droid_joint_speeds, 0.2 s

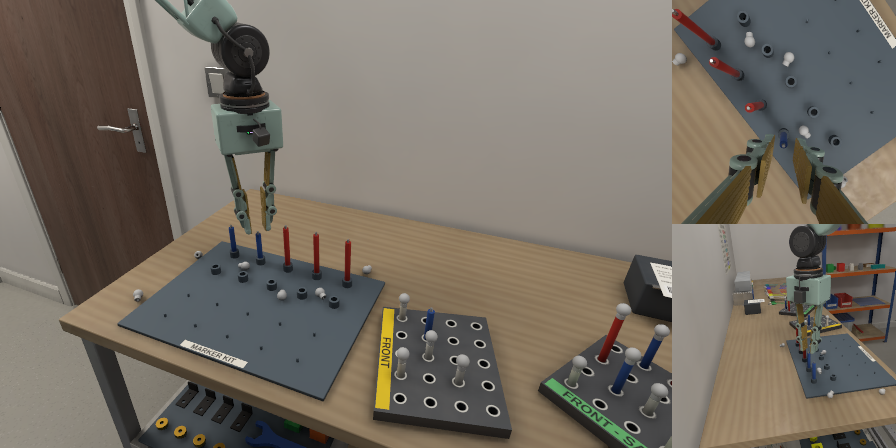R joints -8 30 106 0 44 95, 745 98 120, 0 0 -100, -100 -4 0, 28. Torso joints 77. Base. Camera 639 -702 547, 30 82 -48, 94 -33 1

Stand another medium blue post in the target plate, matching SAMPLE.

[0.00, 0.07, 0.05, 0.00, -0.12, 0.00, 0.84, 0.000, 0.000, 0.000, 0.00]
